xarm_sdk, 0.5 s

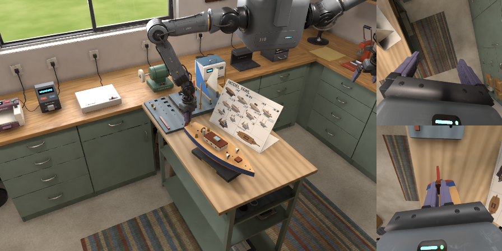R 31 -436 155, 0 0 -100, -47 88 0, 11. L 266 428 459, -34 5 -94, 21 98 -3, 94. Base. Camera 1478 -717 1237, -78 15 -61, 19 98 0
right.set_servo_cartesian([30.6, -435.8, 155.4, -179.7, 0.0, -151.7])
right.set_gripper_position(97)
left.set_servo_cartesian([266.3, 427.7, 459.2, -178.2, -20.2, 167.2])
left.set_gripper_position(850)
base.move(0.0, 0.0, 0.0)

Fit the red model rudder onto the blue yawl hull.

right.set_servo_cartesian([30.5, -435.7, 144.0, -179.8, 0.0, -151.7])
right.set_gripper_position(4)
left.set_servo_cartesian([266.3, 427.6, 459.2, -178.2, -20.1, 167.2])
